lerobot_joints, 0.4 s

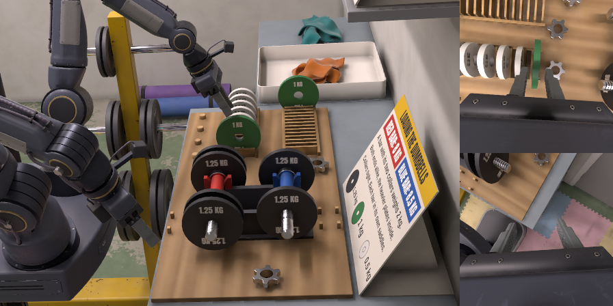R joints 5 -17 -17 121 -1 54 -60, 327 -318 1072, 36 25 -90, 57 -82 0, 69. L joints 4 7 -12 119 -21 26 -4, 441 328 995, 44 0 -90, 0 -100 0, 29. Torso joints 519. Base. Camera 607 -1432 1853, -8 87 -49, 100 6 -7
{"right_j1.pos": 5.3, "right_j2.pos": -16.8, "right_j3.pos": -16.8, "right_j4.pos": 120.7, "right_j5.pos": -0.8, "right_j6.pos": 54.4, "right_j7.pos": -60.5, "right_grip.pos": 62, "left_j1.pos": 4.2, "left_j2.pos": 6.6, "left_j3.pos": -12.0, "left_j4.pos": 118.5, "left_j5.pos": -20.8, "left_j6.pos": 25.9, "left_j7.pos": -3.9, "left_grip.pos": 26, "t1.pos": 518.6, "forward.pos": 0.0, "left.pos": 0.0, "turn_left.pos": 0.0}

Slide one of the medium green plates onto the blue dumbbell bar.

{"right_j1.pos": 5.3, "right_j2.pos": -16.7, "right_j3.pos": -16.8, "right_j4.pos": 120.6, "right_j5.pos": -0.8, "right_j6.pos": 54.4, "right_j7.pos": -60.5, "right_grip.pos": 62, "left_j1.pos": 4.4, "left_j2.pos": 8.2, "left_j3.pos": -12.1, "left_j4.pos": 118.3, "left_j5.pos": -20.8, "left_j6.pos": 24.4, "left_j7.pos": -3.7, "left_grip.pos": 26, "t1.pos": 518.6, "forward.pos": -0.1, "left.pos": 0.0, "turn_left.pos": 0.0}
